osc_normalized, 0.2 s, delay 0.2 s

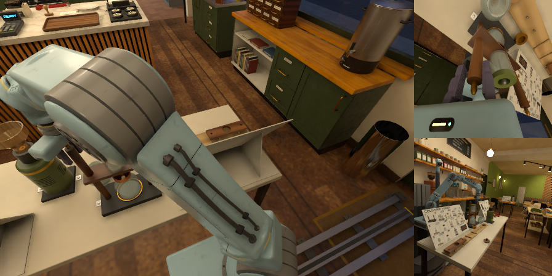R 464 353 272, -1 0 -100, 82 -57 -1, 30. Base. Camera 13 154 696, 62 -26 -74, -38 -92 0

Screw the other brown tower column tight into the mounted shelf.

[0.012, -0.006, 0.069, 0.000, 0.000, 0.000, 0.10, 0.000, 0.000, 0.000]
